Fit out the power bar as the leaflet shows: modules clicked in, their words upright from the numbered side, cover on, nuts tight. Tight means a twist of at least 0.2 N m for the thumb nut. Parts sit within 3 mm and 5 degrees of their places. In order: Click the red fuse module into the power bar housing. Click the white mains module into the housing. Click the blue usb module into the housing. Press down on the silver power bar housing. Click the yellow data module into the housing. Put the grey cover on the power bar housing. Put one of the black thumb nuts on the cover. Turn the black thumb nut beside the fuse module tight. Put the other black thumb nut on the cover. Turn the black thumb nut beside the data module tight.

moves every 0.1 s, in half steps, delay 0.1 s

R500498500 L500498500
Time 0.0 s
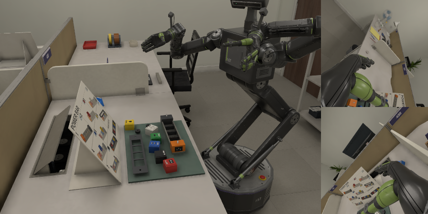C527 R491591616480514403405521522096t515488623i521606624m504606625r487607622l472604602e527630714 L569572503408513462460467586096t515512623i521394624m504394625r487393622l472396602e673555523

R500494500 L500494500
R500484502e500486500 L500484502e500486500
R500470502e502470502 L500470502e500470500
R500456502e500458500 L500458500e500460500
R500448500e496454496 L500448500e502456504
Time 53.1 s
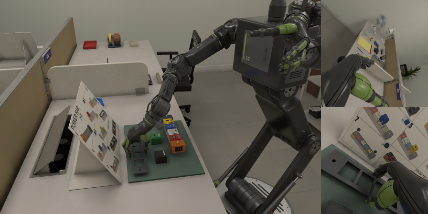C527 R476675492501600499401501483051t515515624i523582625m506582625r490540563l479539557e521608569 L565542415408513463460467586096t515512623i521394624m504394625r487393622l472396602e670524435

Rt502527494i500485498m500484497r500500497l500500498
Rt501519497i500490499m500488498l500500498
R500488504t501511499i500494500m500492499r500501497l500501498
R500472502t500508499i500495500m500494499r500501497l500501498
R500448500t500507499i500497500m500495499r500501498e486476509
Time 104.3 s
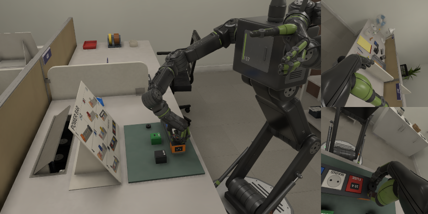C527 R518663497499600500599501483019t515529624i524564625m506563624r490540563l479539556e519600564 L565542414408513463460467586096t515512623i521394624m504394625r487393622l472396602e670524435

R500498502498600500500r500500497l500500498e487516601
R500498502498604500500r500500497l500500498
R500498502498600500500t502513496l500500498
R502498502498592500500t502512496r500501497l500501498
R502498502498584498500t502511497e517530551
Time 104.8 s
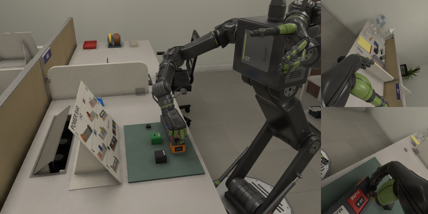C527 R518663497499600500546501411018t515530624i524564625m506563625r490540559l479540553e516603589 L565542415408513463460467586096t515512623i521394624m504394625r487393622l472396602e670524435

R500498502498576498500t502510497l500501499e526546537
R500498502498562500500t502511497r499501499l500501499
R500498500498536500500
R500498500500512500500
Rt504512497r500502499l500501500
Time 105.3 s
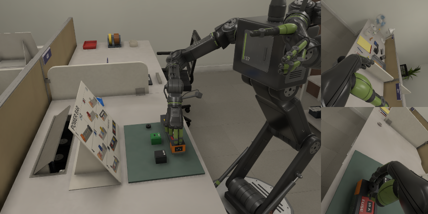C527 R518663497501600499495499400019t514529624i524563625m506563625r490542557l478541551e521610598 L565542415408513463460467586096t515512623i521394624m504394625r487393622l472396602e670524435

hold
hold
R498498502
Rt504517495i499493498m499494497r500499501
Rt506529488i498487495m499488494l501499501
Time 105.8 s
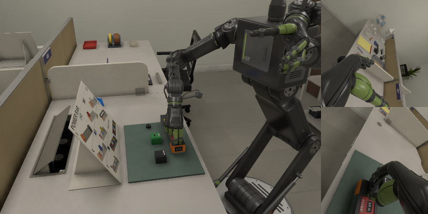C527 R518663497500600499495499400019t514529624i524563625m506563625r490543556l478542551e521610598 L565542415408513463460467586096t515512623i521394624m504394625r487393622l472396602e670524435

R498498502502504500500t507539481i497481492m499483491
R498496502500516500500
R498496500500528500500t507540480i497479491m499482491r500501499l500500499
R498496502500536500500t507539481i497480492
R500496502500538502500t507536483i496482493m500483493
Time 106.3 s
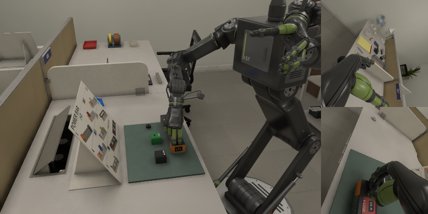C527 R518663498501600500481500402015t514531623i526562625m505561624r490543557l478541551e521612598 L565542414408513463460467586096t515512623i521394624m504394625r487393622l472396602e670524435

R502498500500538502500t507532486i495484494m501487494
R500498500500538500500t507526490i495486495m501490496
R502498502500540498500t507521493i497488496m500492497
R502498502500540500500t508517495i497491497m500495498l500501500
R502498502502538500500t508514496i498492497m500496498
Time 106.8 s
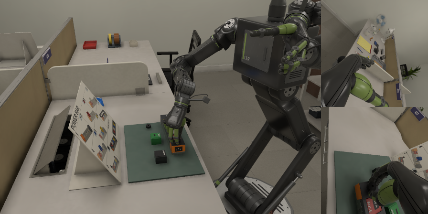C527 R518663498501600499447499415016t512531624i524563625m506561624r490543556l478541551e526618597 L565542415408513463460467586096t515512623i521394624m504394625r487393622l472396602e670524435

R502498502502532500500t508512497i498493498m500497499
R502498502500518500500t509514497i498492498
Rt510520493i498489496m500493497
Rt510525491i497486496m500490496
Rt511524491i497487495
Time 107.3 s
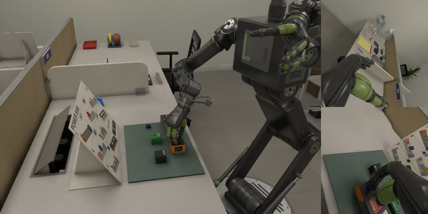C527 R518663498501600499432500427017t512530624i524563625m506562624r490543556l478542551e528622593 L565542414408513463460467586096t515512623i521394624m504394625r487393622l472396602e670524435

R502498502500504500500t511523492m499491497
R502498502500516500500t511522492
R502498502500528500500t511521493i498488496m499493497e507508482
R502498502500536500500t511520493
R502498502500540500500t511519493
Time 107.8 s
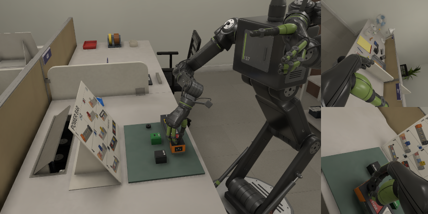C527 R518663498501600499423500437016t513530624i524563625m505561624r490543556l478542551e529623592 L565542414408513463460467586096t515512623i521394624m504394625r487393622l472396602e670524435

R502498502500538500500t511519494m500494498
R500498502500532500500i498489497m500493497
R498498504502518502500t508521492i498488496m500491496
Rt508522492m500490495
R498500504500502500500m500490496
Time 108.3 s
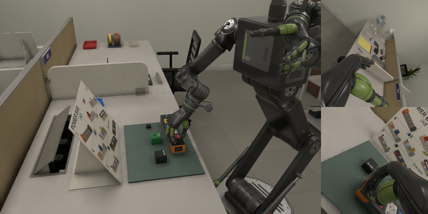C527 R518663497500600500409500458017t516530624i524562625m505563625r490543556l478542551e533626585 L565542414408513463460467586096t515512623i521394624m504394625r487393622l472396602e670524435

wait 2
Rt506516495i498492497m500493497
Rt502505499i499498499m500498499
Rt500499500i500501500m500501500
Rt500497500i500503500m500503500
Rt501495500i500506500m500505500
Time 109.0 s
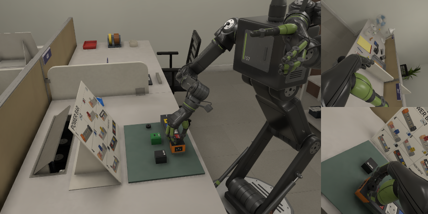C527 R518663497501600499409500458019t515529624i525563625m506564625r490543556l478542551e533626585 L565542414408513463460467586096t515512623i521394624m504394625r487393622l472396602e670524435

R500498504t501490500i500511500m500510500r500500503l500499501
Rt500492500i499510500r500498506l500498503
Rt499495500i499505500r500496505l501498506
Rr500498505l501499504
Rm501500500r500501503l501498503
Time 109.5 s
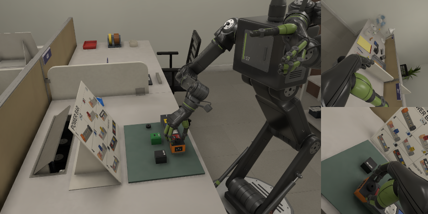C527 R518663498501600500409500459040t515519624i524574625m506574625r490541561l478540554e533626585 L565542414408513463460467586096t515512623i521394624m504394625r487393622l472396602e670524435

R502496502t500501500r500501503l501499503
R502484502r500500502
R496472506
R483468527500498500500r500499501l500500501
R468470550500494500500l500500501e478478549
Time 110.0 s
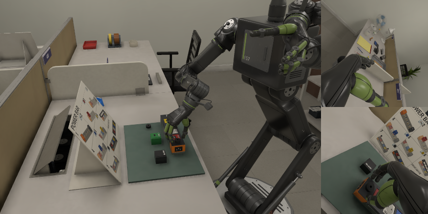C527 R518660498501600500409500459039t515520624i524574625m507574625r490541565l479539558e532626585 L565542414408513463460467586096t515512623i521394624m504394625r487393622l472396602e670524435

R453482570500492500500e478474577
R444492583500490500500e487472593
R442498589500490500500e495468598
R442498589500490500500t500499500i500501500m500501500e499464596
R444498587500490500500e502460592
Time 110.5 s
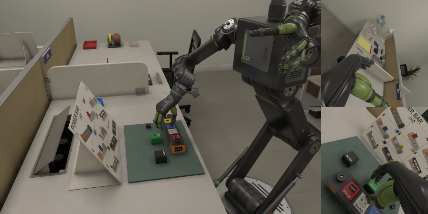C527 R505656517500600500412500452039t515520624i524574625m507574625r490540566l479539559e528618606 L565542415408513463461467586096t515512623i521394624m504394625r487393622l472396602e670524435

R444498587500490500500
R442496589500490500500
R444502587500490500500
R451512572498492500500
R465528554498494500500
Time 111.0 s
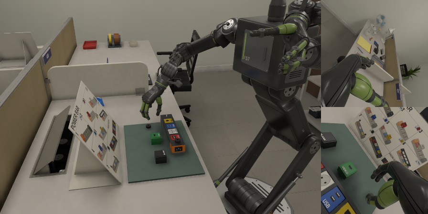C527 R489656541500600500418500443040t515519624i524575625m507575625r490540566l479539559e531607629 L565542415408513463461467586096t515512623i521394624m504394625r487393622l472396602e670524435

R481548529
R496558510
R502550502502500500500
R502530500
R502514500
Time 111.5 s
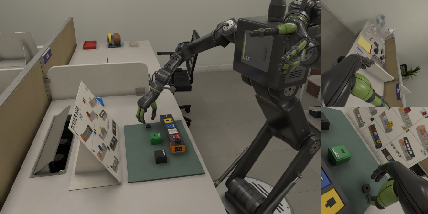C527 R484669548501600499419500441040t515519624i524575625m507575625r490540566l479539559e534608633 L565542415408513463460467586096t515512623i521394624m504394625r487393622l472396602e670524435

hold
hold
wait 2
R502498500
R502496498
hold
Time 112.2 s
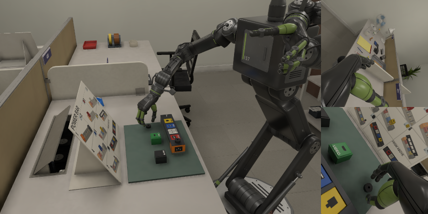C527 R484671548500600500419500441040t515519624i524575625m507575625r490540566l479539559e534609632 L565542415408513463460467586096t515512623i521394624m504394625r487393622l472396602e670524435

hold
R500500502
R500508502498500500500
R502516502498502498500t500506500i500495500m500495500
R502520500t500502500i500499500m499500500
R502520500498500500500t500506499i500498500m500498500r500500499l500500499
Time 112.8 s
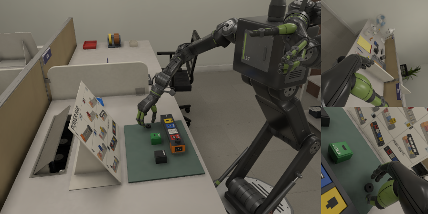C527 R484672548501600499419500442039t515520624i524574625m507574625r490540566l479539559e535609632 L565542415408513463460467586096t515512623i521394624m504394625r487393622l472396602e670524435

R502512500t500504500i500496500m500496500r500500501l500500501
Ri500496500m500496500
Ri500496500m500496500r500500501l500500501
Rt500503500i500496500m500496500
Rt500504500i500496500m500496500
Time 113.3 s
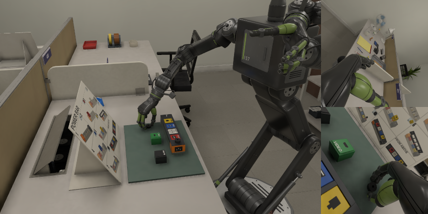C527 R484675548501600498419500442028t515526624i524569625m506569625r490540566l479539560e535611631 L565542415408513463460467586096t515512623i521394624m504394625r487393622l472396602e670524435

Rt500499500i500501500m500501500
Rt500504499i499499500m500498500r500500499l500500499
Rt501508498i499496499m500496499r500500497l501500497
hold
Rr500500497l501501497
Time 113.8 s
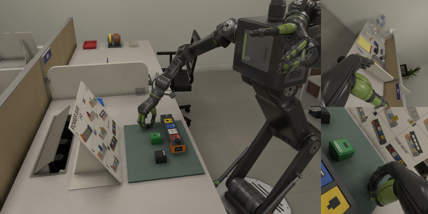C527 R484675548501600498419500442021t515530624i523566625m506565625r490540565l479539559e535611631 L565542415408513463460467586096t515512623i521394624m504394625r487393622l472396602e670524435

Rr500500497l501500497
hold
R502496502t500507498r500500497l500500498
R502484502r500500497l500500498
R500470500
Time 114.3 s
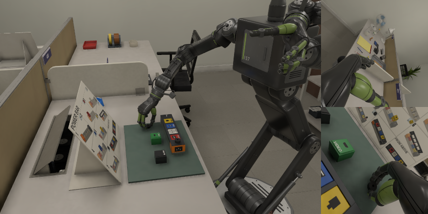C527 R484675548501600498419500442019t515530624i523565625m506565625r491540561l479539555e535611631 L565542415408513463460467586096t515512623i521394624m504394625r487393622l472396602e670524435

R500446500t500506499i500496499r499501497l500501498
R502428500e487466513
R502420502500496500500
R504424502500488500500t501507498m500497499r500501499l500501499
R514444505500464500500
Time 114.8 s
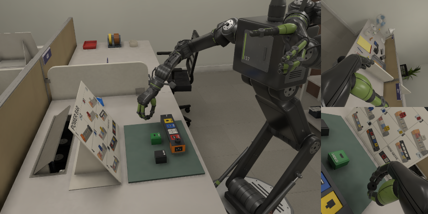C527 R484660548501600498419499441019t515530624i524565625m506565625r490541557l479540552e533604634 L565542415408513463460467586096t515512623i521394624m504394625r487393622l472396602e670524435

R522468507500440500500
R524486509500426500500i499496499r500501499l500501499
R525496511500422500500
R525498511500418500500
R526500509500416500500
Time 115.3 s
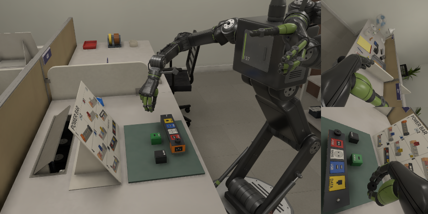C527 R489652549501600499462499408019t515531624i524565625m507565625r490542556l478542551e532595639 L565542415408513463460467586096t515512623i521394624m504394625r487393622l472396602e670524435

R528500507498416500500
R528500509500416500500
R528498509500416500500
R526498509500416498500
R526500509500416498500
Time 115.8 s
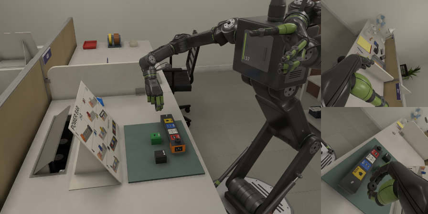C527 R497652552500600499540499408019t515531624i524565625m507565625r490542556l478542551e528597633 L565542415408513463460467586096t515512623i521394624m504394625r487393622l472396602e670524435

R528500509502416500500
R528500509502416502500
R528500509502418500500e476498453
R524506509502428500500
R518516507502442500500
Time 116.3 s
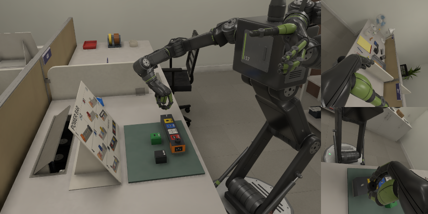C527 R504652554500600498593499464019t515531624i524565625m507565625r490542556l478542551e522599621 L565542415408513463460467586096t515512623i521394624m504394625r487393622l472396602e670524435

R512524505502466500500
R506526504502486502500
R502518502
R502506502500500500500
hold
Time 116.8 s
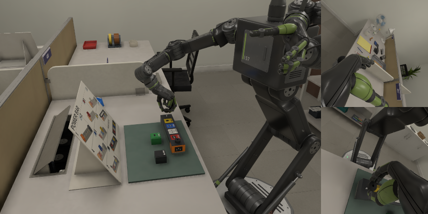C527 R507658555500600499600500492019t515531624i524565625m507565625r490542556l478542551e520601616 L565542415408513463460467586096t515512623i521394624m504394625r487393622l472396602e670524435

hold
R500504500
R500512500
R502514500
R502512500
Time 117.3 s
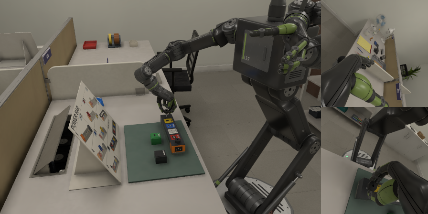C527 R506659555500600499600500492019t515531624i524565625m507565625r490542556l478542551e521602615 L565542415408513463460467586096t515512623i521394624m504394625r487393622l472396602e670524435

R502512502
R502510502
hold
hold
R502498500500534500500t501509498i499495499m500496499r500501500
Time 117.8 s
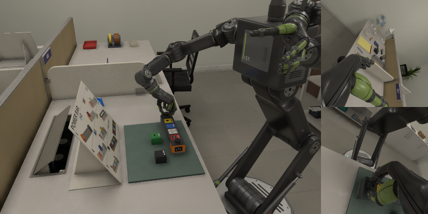C527 R507662555500600499600500492019t515530624i524565625m507564625r490542556l478542551e521603615 L565542415408513463460467586096t515512623i521394624m504394625r487393622l472396602e670524435

R504498498500570500500t502514496i499493498m499494498
R504498498498590500500
R504498500498598500500t501515495e538486578
R504498500498600500500
R502498498498600500500
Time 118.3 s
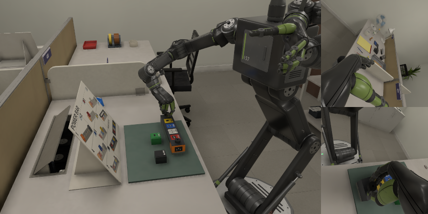C527 R507662555500600500575500434018t516530624i524564625m506563624r490543556l478542551e528602628 L565542415408513463461467586096t515512623i521394624m504394625r487393622l472396602e670524435

R502498498500598500500
R502498498500592500500
R502498498498586502500
R502498498498578502500
R502498498498572500500e527510519
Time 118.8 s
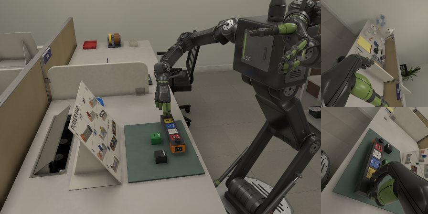C527 R507662555501600500496500400018t515530624i524564625m506563624r490543556l478542551e538595645 L565542415408513463460467586096t515512623i521394624m504394625r487393622l472396602e670524435

R502498496500574500500e535542510
R502498496500576500500e542568498
R500498498500582502500t504515496i499495499
R500496498502594502500e534588466
R498496498502598502500
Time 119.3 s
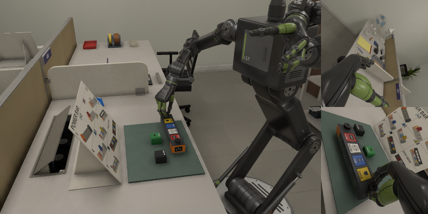C527 R507662555502600498431500428018t513530623i523563625m506563624r490543556l478542551e547606646 L565542415408513463460467586096t515512623i521394624m504394625r487393622l472396602e670524435

R498498498502592502500
R498496498502580500500
R498496500502564500500
R498498500502544500500t502509498i500497499m500497499
R498498500502524500500t500501500i500499500m500499500
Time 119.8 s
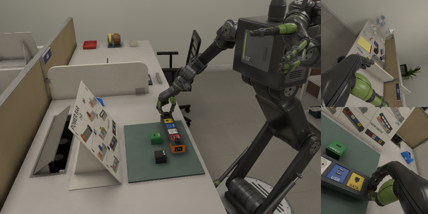C527 R507662555501600498400501497018t514530624i523564625m506563625r490543556l478542551e553628630 L565542415408513463460467586096t515512623i521394624m504394625r487393622l472396602e670524435

R498496500502498502500t500498500i500502500m500502500
R500494500502470502500t500496500i500504500m500504500
R500494500502442500500t501492500i500509500m500509500r500499502l500499501e485448557
R498496502502418500500t501492500i500507500m500508500l500498504
R498498502500402500500t501495500i500505500r500498506l501497504
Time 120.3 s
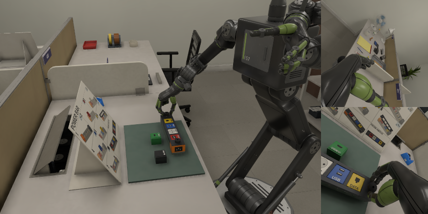C527 R507662555501600499401500484027t514526624i524568625m506568625r490543556l478542551e552624634 L565542415408513463460467586096t515512623i521394624m504394625r487393622l472396602e670524435

R500500502500398498500m501502500r500499504l501499505
R500500502498404498500e468408540
R500498500498416500500r500500502l500500503e461416522
R498498502498428500500l500499502e462434506
R496498504498430500500r500500502l500500502
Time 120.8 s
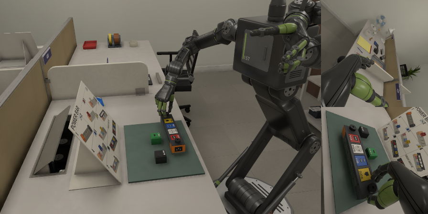C527 R507662555501600500450500413037t514521624i524573625m506573625r490541562l479540557e544601647 L565542415408513463460467586096t515512623i521394624m504394625r487393622l472396602e670524435

R498498502500428500500r500500502
R500500500500426500500l500500501
R502500498498418500500r500500502
R502498500500406500500
R502498498500400500500
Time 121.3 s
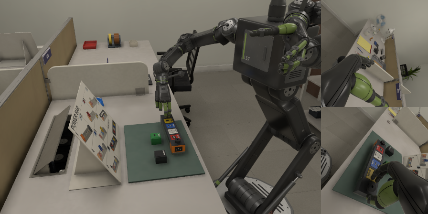C527 R507662555500600499518499402037t514521624i524573625m507573625r490541565l478539559e537599642 L565542415408513463460467586096t515512623i521394624m504394625r487393622l472396602e670524435

R502498498500398500500
R502498500502398500500
R502498500502398500500t501502500i500499500m500498500e452500418
R502500500502412500500t501504500i500491500m500491500
R500502502502432500500m500496500
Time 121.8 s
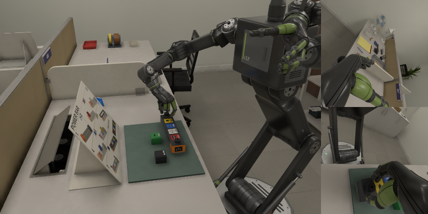C527 R507662554500600498591499459037t515521624i524573625m507573625r490541566l478539559e525604622 L565542415408513463460467586096t515512623i521394624m504394625r487393622l472396602e670524435

R502502504502458500500t500504500i500496500m500496500
Rt500503500i500497500m500497500
R500498502t500503500
R500498502500500502500t500503500i500498500
Rt500501500i500501500m500501500
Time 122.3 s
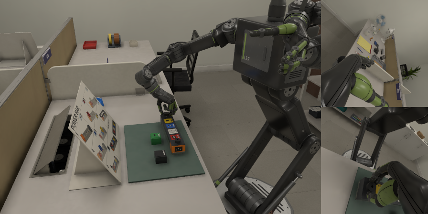C527 R507662554501600499600499491024t515526624i524565625m507565625r490541566l478539559e521604615 L565542415408513463460467586096t515512623i521394624m504394625r487393622l472396602e670524435

Rt500505499i499498499m500498499r500500499
R500500502500524500500t500506498i499496499m500497499r500500497l501501497
R500500502500558500500t500505499m500497499
R502500502500582500500t501505499m500498500r500500497e527494565
R500500502498596500500t502506499i500496499r500500497l500500498
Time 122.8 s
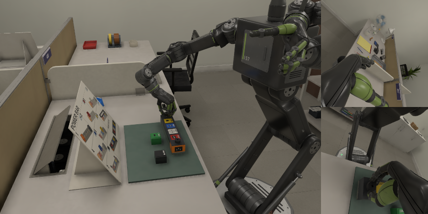C527 R507662554500600499596500471020t514529623i523564625m507563624r490541563l479540557e523604619 L565542414408513463460467586096t515512623i521394624m504394625r487393622l472396602e670524435

R500500502498600500500t503508498i500496499m500498499l500500498
R502500504498600500500t503509498i499495499m499497499r499500497l500500498
R502500502500598500500t503511497i499494498r499500497l501501498
R502498502500594500500t503512497i499493498m500496499l500501498
R502500502498588500500t503513497i499492498r500501497l500501498
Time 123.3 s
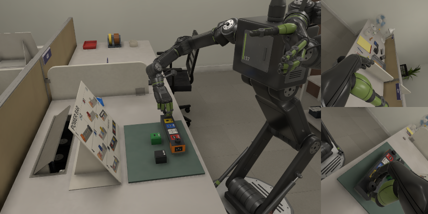C527 R506662555500600500534500406018t514529623i524564625m506562624r490541559l479540554e534600639 L565542415408513463460467586096t515512623i521394624m504394625r487393622l472396602e670524435

R502500502498580500500t504513497i499491498m500495498l500501498
R504498500500574500500i498491498e525498523
R506500498500574500500t504512497r500501499e533528514
R504500498500576502500t504510497i498493498m500497499e542558504
R504500498500580502500t504508498i499495498m500499499r500502499e546578490
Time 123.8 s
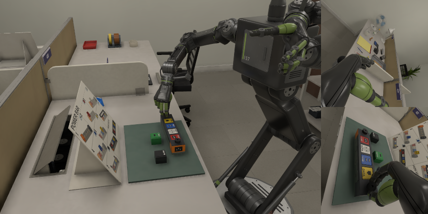C527 R507662555501600499460500409017t514529624i524563625m506561624r490542556l478542551e542598647 L565542415408513463460467586096t515512623i521394624m504394625r487393622l472396602e670524435

R504500498500590500500t504506499i500496499m500499500
R502498498500596500500r500501500
R502498498500592502500t505510498i499494499m500498500
R502498498502584502500t505511497m500497499
R502498498502568500500t505509498m500498499
